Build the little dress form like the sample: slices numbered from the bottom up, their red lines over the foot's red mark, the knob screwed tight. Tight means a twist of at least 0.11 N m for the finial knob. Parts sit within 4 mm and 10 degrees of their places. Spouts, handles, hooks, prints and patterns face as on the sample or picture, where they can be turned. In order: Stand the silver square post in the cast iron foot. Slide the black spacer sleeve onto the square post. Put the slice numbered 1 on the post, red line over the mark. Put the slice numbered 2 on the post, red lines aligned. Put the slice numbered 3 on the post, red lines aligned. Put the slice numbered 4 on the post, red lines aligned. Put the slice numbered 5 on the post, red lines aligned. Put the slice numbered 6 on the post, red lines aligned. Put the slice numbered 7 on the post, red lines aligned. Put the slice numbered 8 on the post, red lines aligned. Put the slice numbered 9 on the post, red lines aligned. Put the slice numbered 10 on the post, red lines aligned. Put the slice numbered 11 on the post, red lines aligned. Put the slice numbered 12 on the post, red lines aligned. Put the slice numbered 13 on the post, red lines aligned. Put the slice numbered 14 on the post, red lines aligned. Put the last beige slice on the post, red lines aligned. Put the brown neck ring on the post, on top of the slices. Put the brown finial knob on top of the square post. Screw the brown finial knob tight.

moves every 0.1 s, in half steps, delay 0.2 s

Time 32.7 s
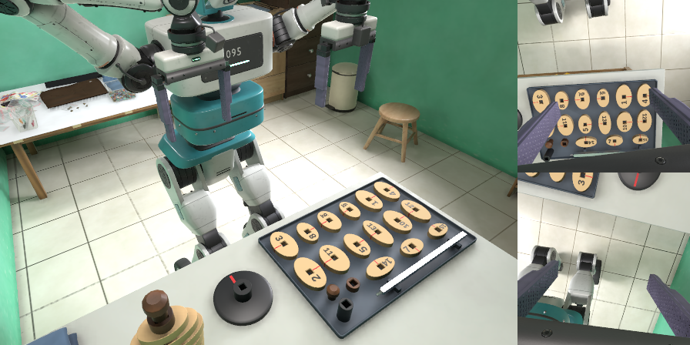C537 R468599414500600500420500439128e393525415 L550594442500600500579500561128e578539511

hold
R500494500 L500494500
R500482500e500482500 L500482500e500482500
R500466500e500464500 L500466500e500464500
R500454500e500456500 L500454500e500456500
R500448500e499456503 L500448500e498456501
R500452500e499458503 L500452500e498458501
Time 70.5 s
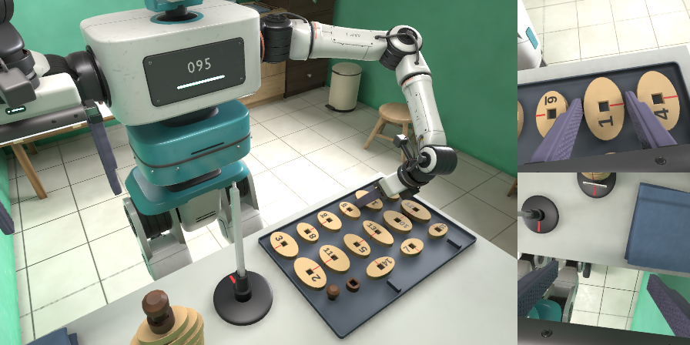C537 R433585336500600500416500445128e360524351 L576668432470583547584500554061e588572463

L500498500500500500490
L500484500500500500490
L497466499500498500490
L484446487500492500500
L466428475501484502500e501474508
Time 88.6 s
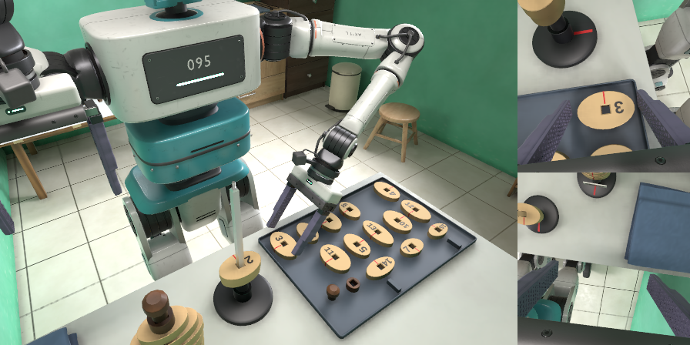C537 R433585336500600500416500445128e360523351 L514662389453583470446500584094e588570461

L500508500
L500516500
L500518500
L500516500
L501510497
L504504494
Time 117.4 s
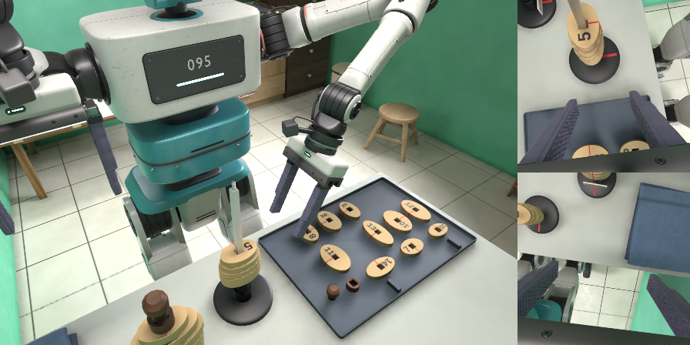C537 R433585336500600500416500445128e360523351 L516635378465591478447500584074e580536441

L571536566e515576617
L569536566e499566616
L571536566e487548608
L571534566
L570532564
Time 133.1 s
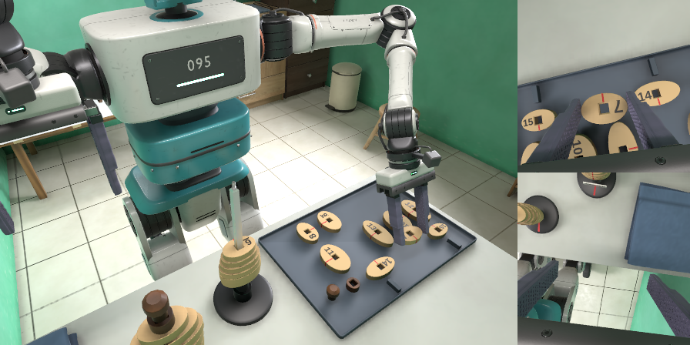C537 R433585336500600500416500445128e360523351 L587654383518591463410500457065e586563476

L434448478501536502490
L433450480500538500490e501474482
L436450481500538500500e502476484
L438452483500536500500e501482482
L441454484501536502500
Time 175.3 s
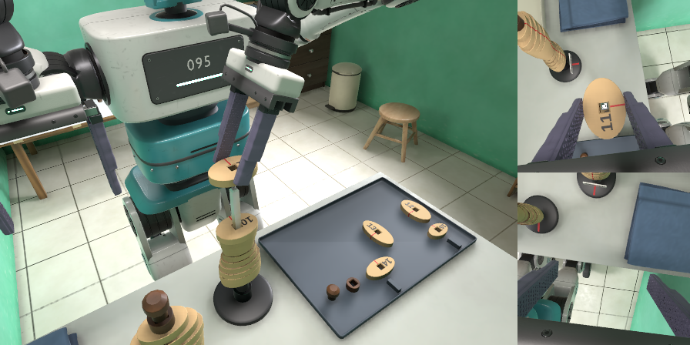C537 R433585336500600500416500445128e360523351 L489585356466592478446500584058e567527422

L501514497500502500500e500498500
L503526497e500504496
L502532499
L502540499
L502556499
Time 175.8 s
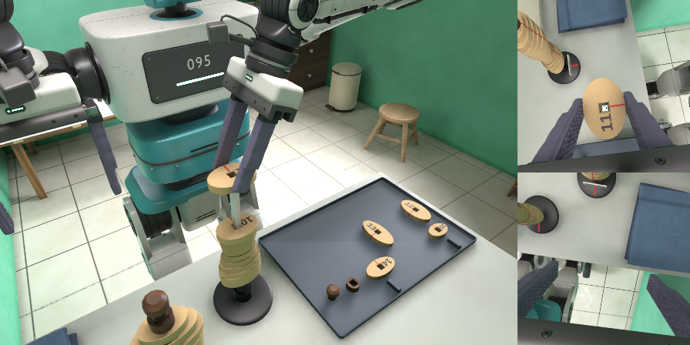C537 R433585336500600500416500445128e360523351 L489589355465591479447500585058e567528421

L500572500
L500580500
L501578502
L501558502
L500534500500500500510
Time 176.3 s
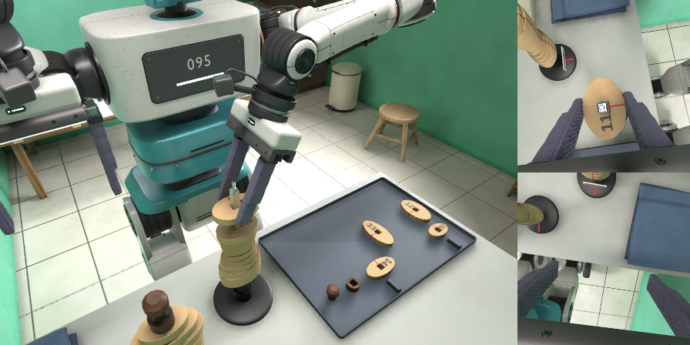C537 R433585336500600500416500445128e360523351 L489607355465591479447500585058e569535418

L500514500500502500509
hold
hold
hold
hold
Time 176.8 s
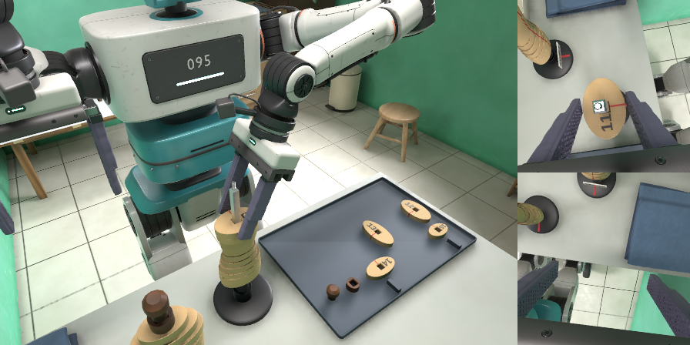C537 R433585336500600500416500445128e360523351 L489614355465591479447500585067e570539417

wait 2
L514490507e504488514
L529482516499498498500e515486531
L550474531500496500500e532492556
L572474541500490500500
L585498547500480500500
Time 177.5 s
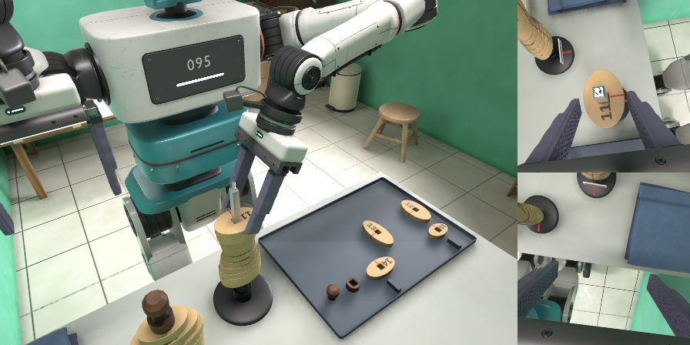C537 R433585336500600500416500445128e360523351 L495610359466591478446500584067e574537424

L588524545502470499492
L588538545502466499500
L588540543502464499500
L588542543502462499500e522526593
L588542543502462499500e515530593
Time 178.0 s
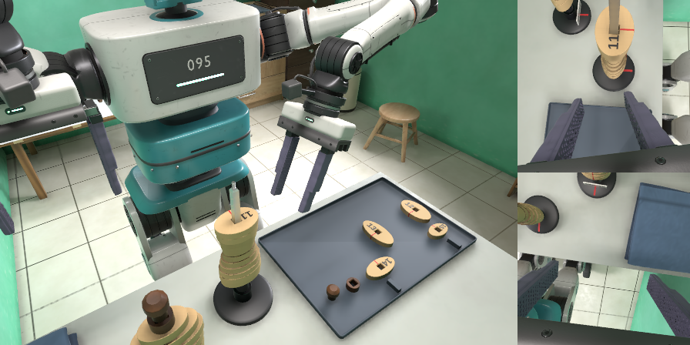C537 R433585336500600500416500445128e360523351 L517615370472591470428500569059e583541445

L588540543500464500500e507536595
L588542543502464499500
L588542543501462497500
L588542545501462497500
L588540545502464499500
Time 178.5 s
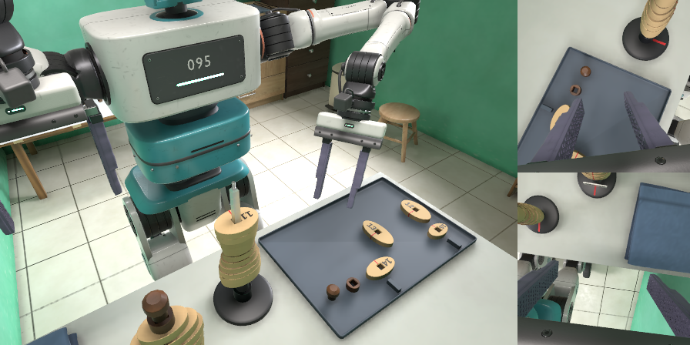C537 R433585336500600500416500445128e360523351 L541626383483591462408499539059e586551472

L588540545502464499500
L588542545500462500500
L588542545499462498500
L588542545501464497500
L588540545502464499500
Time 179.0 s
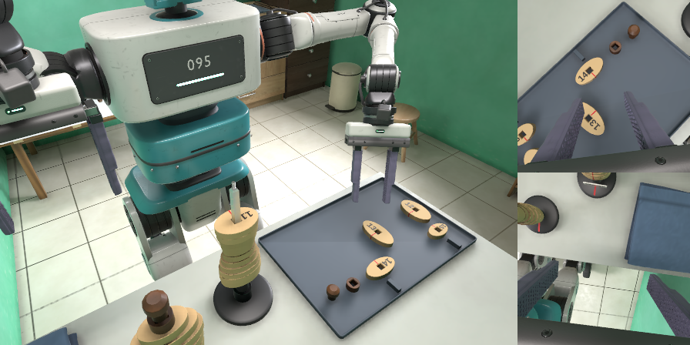C537 R433585336500600500416500445128e360523351 L566638396498591459400499504059e580562495

L588540545500462500500
L589540547499462498500
L587542548502462499500
L587542546502464499500
L580544540499468498500
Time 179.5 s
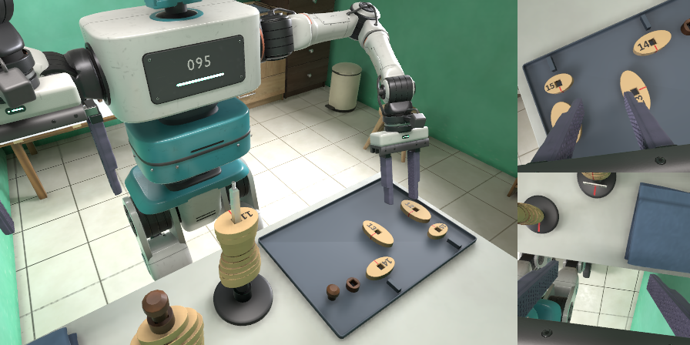C537 R433585336500600500416500445128e360523351 L593650410514591462406499465059e573567507

L565544536499472498500
L540542522502482499500
L516534508
L503518501
L500504500
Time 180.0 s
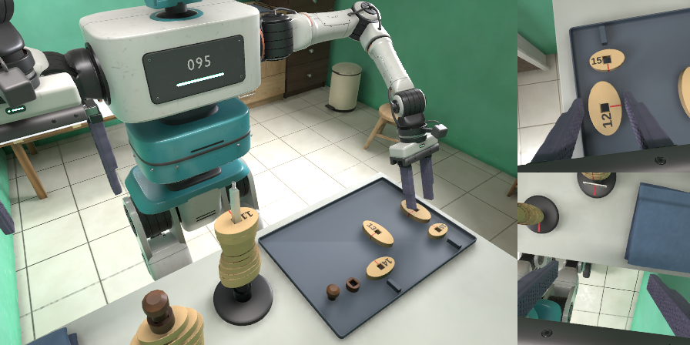C537 R433585336500600500416500445128e360523351 L607661418521592466416500446059e574566506

hold
hold
L499512498
L497524499
L497528499
L500524500
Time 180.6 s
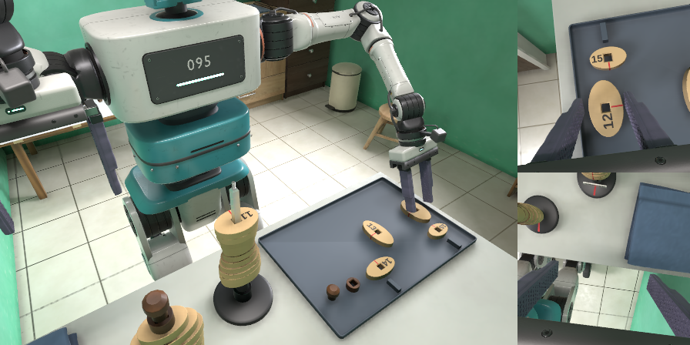C537 R433585336500600500416500445128e360523351 L607664418522591466416500447059e575566504

L500514500
L500506500
hold
L500500500498500501460
L500498500498500501460
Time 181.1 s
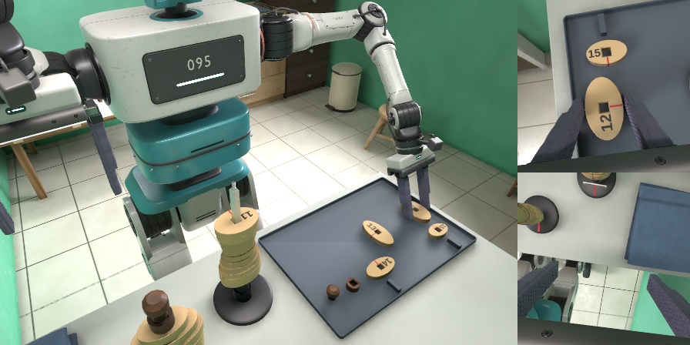C537 R433585336500600500416500445128e360523351 L607669418522592466415500447059e576566502

L500500500500500500460
hold
L500500500
L500500500500500500490
L500498500500500500490
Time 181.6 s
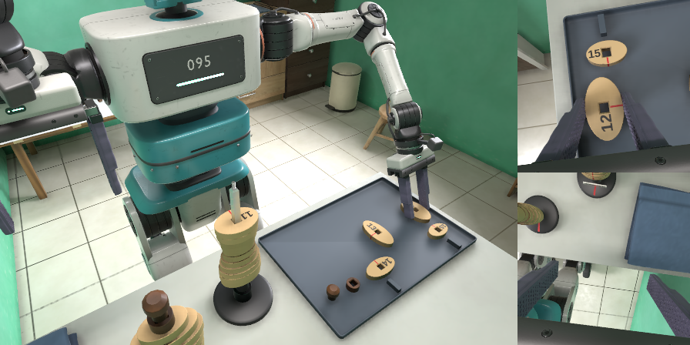C537 R433585336500600500416500445128e360523351 L607669418522591465415500447051e576566502

L500484500500500500490
L497466499
L480444489500506500500
L461432480500514500500
L441432468500524500500
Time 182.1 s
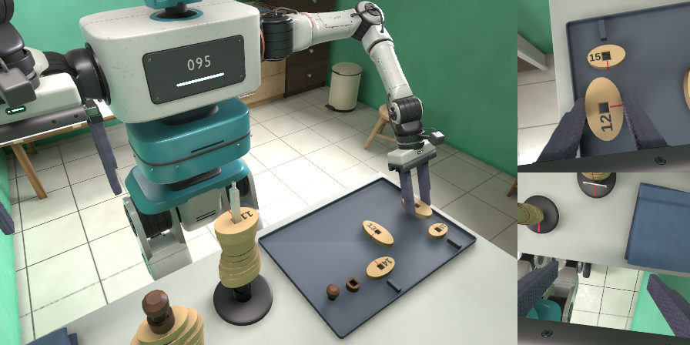C537 R433585336500600500416500445128e360523351 L606663417521591465415500447051e575566504

L424440458500530500500
L419444456500530500500
L419442456501530502500
L419442456501532502500
L418442454500532500500
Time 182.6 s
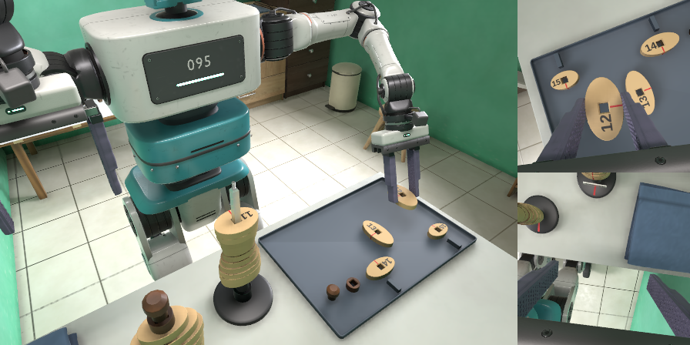C537 R433585336500600500416500445128e360523351 L588646407513591461405500469051e573566506

L419442456500532500500
L419442456501532502500
L417444457499532503500
L418444459498532501500
L418442459500532500500
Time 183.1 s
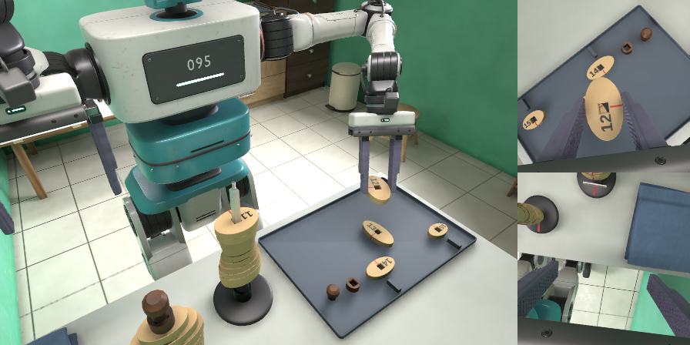C537 R433585336500600500416500445128e360523351 L565629395500592460400500500051e579563497

L419442456501532502500
L419442456501534502500e519458421
L419442458498534501500
L419442458498534501500
L418442459501534502500
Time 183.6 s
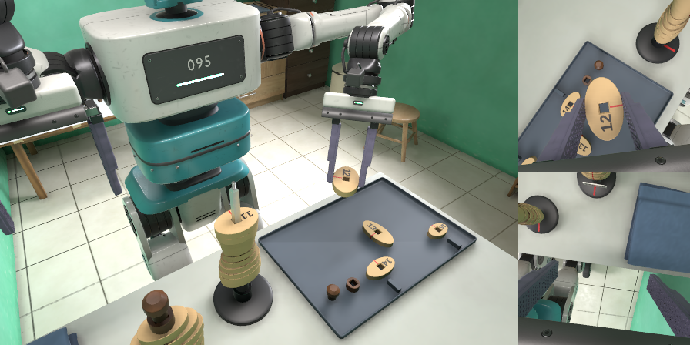C537 R433585336500600500416500445128e360523351 L542613383488592462405500531051e586555477

L419442458501534502500
L420442460498534501500
L418442461498534501500e479458418
L418442461498534501500
L419446458498534501500
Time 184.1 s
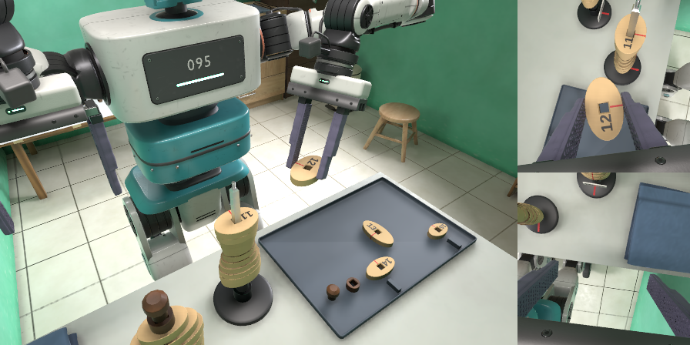C537 R433585336500600500416500445128e360523351 L520597371476592468420500560051e585544452

L417452457501532502500
L414470456501526502500
L418488459498522501500
L437500468498514501500e462488446
L460504478498508501500
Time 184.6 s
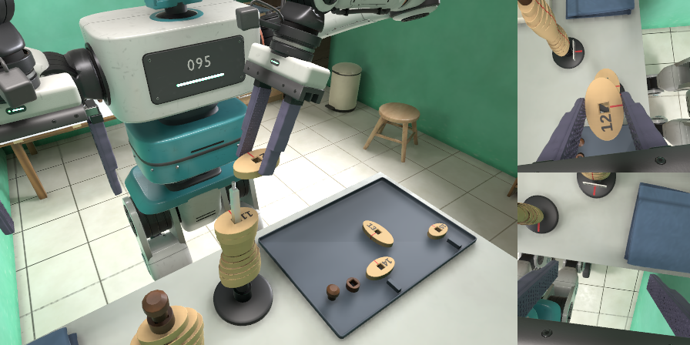C537 R433585336500600500416500445128e360523351 L496585360467592477441499581051e574535427

L481502491
L495502498
hold
hold
hold
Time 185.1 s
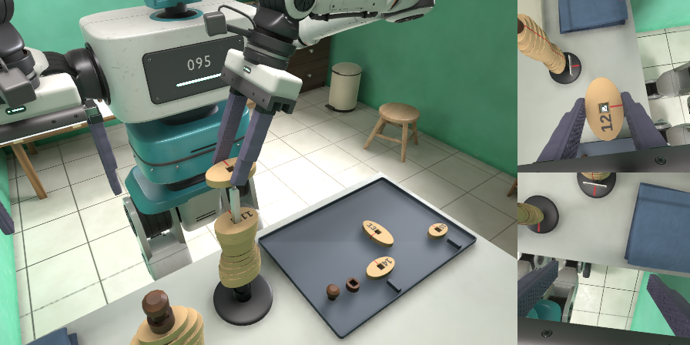C537 R433585336500600500416500445128e360523351 L489586355466591478446500584051e568534419

L502510499
L504522498
L504530498
L501536497
L499548498
L498560501
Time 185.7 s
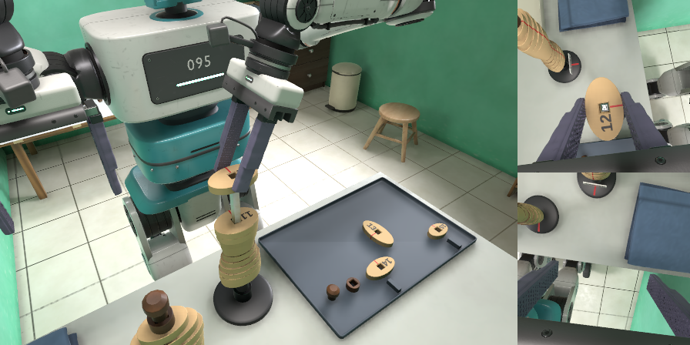C537 R433585336500600500416500445128e360523351 L489590355466591478446500584051e569536419

L500568500
L500566500
L500550500
L501530502500502500510
L500512500500500500509
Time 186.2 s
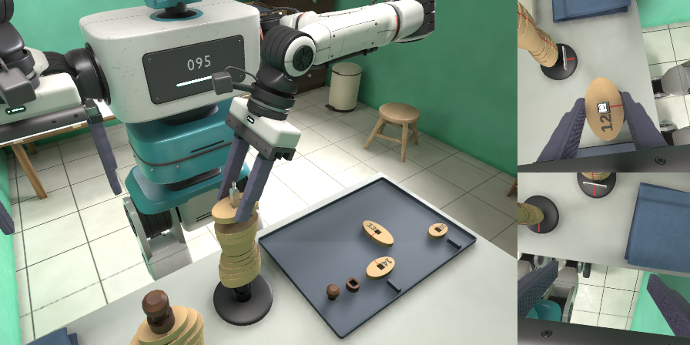C537 R433585336500600500416500445128e360523351 L489606355466591478446500584051e571543417

L500504500
L500500500500500500500
hold
hold
hold
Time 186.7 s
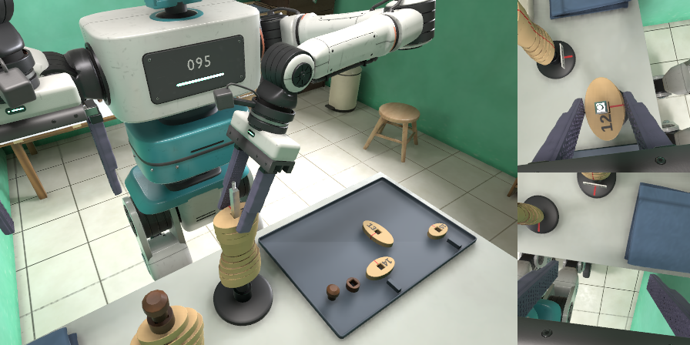C537 R433585336500600500416500445128e360523351 L489610355466591478446500584060e571545416

hold
L514492507
L529482518500500500538
L553476534e531492554
L572480543e543498577
L584508545e546520585
L586540544e541536582
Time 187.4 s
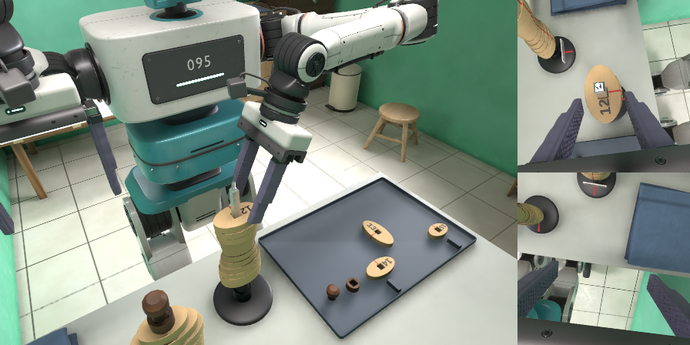C537 R433585336500600500416500445128e360523351 L496607359466591478446500584060e576544423

L582558541e534540581
L582562539e528542582
L582560539e521540582
L582562541e512530580
L582562541
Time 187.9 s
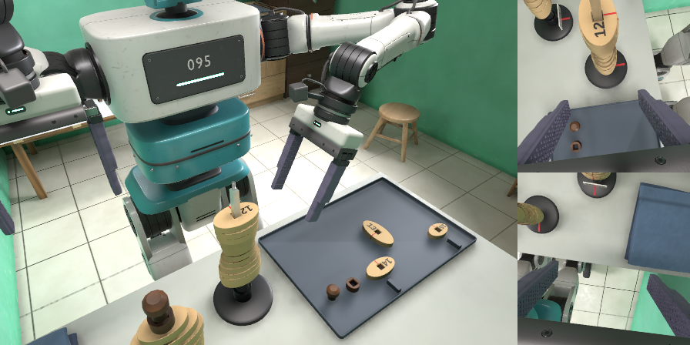C537 R433585336500600500416500445128e360523351 L519617371465591478446500584098e586553447

L582558539
L582558539
L582562539
L582562539
L584560539
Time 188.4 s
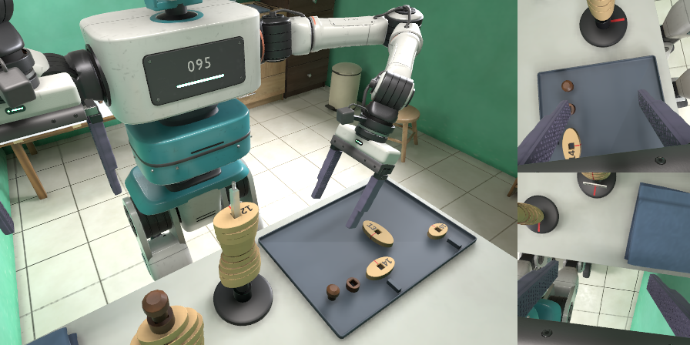C537 R433585336500600500416500445128e360524351 L542634383465591478446500584098e588562469

L582560539
L579560538e494506526
L573560534e495506515
L563560530e498510505
L538552519e500508500
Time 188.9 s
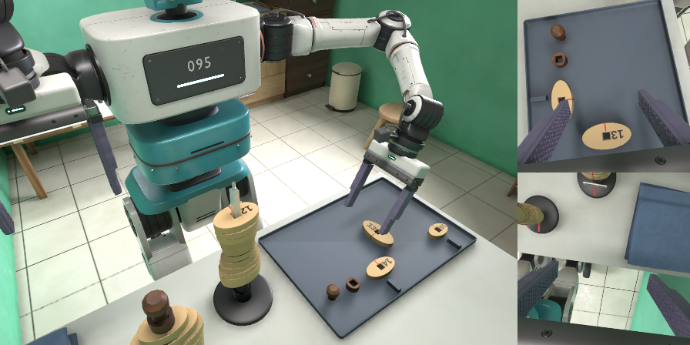C537 R433585336500600500416500445128e360523351 L564651394465591478446500584098e585566480

L516538506
L503518501
L500506500
hold
hold
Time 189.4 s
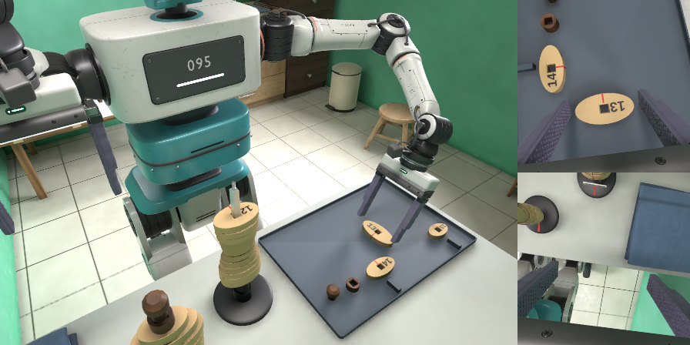C537 R433585336500600500416500445128e360523351 L573662398465591478446500584098e585568480

L500512500
L502522499
L500528500
L499526498
L500516500
